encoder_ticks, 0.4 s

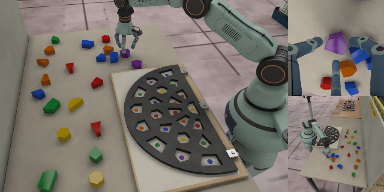R joints 28 52 50 3 73 -53, 588 -310 49, 0 0 -100, 91 42 1, 58, tips 0 -37 146, 32 18 147, -32 19 147. Torso joints 308. Base. Camera 467 780 742, 1 -73 -69, -100 -4 2
2365,2642,2622,2081,2873,1442,58,0,-37,146,32,18,147,-32,19,147,308,0,0,2048

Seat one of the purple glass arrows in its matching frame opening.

2365,2646,2626,2081,2864,1442,53,0,-33,146,28,16,147,-28,16,147,308,0,0,2048
